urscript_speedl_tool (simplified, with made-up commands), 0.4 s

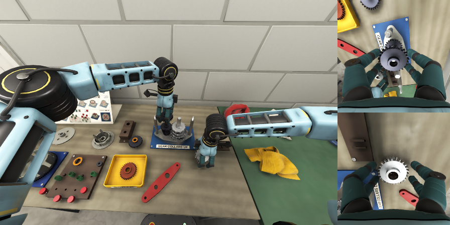R 157 516 231, 0 100 0, -4 0 -100, 70, tips 19 -43 131, 19 43 131, -19 43 131, -19 -43 131. L -13 384 367, 0 100 0, 24 0 97, 52, tips 19 34 130, 19 -34 131, -19 -34 131, -19 34 131. Base. Head -2 45. Camera 563, 0 70 71, 100 0 0

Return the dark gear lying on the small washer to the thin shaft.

right: speedl(in_tool([0.001, 0.000, -0.001, 0.00, 0.00, 0.00]), a=5)
right: rq_move(95)
right: set_thumb([0.000, 0.000, 0.000])
right: set_index([0.000, 0.000, 0.000])
right: set_middle([0.000, 0.000, 0.000])
right: set_ring([0.000, 0.000, 0.000])
left: speedl(in_tool([0.001, 0.001, 0.017, 0.00, 0.00, 0.00]), a=5)
left: rq_move(171)
left: set_thumb([0.000, 0.000, 0.000])
left: set_index([0.000, 0.000, 0.000])
left: set_middle([0.000, 0.000, 0.000])
left: set_ring([0.000, 0.000, 0.000])
set_base([0.000, 0.000, 0.000])
set_head([0.00, 0.00])
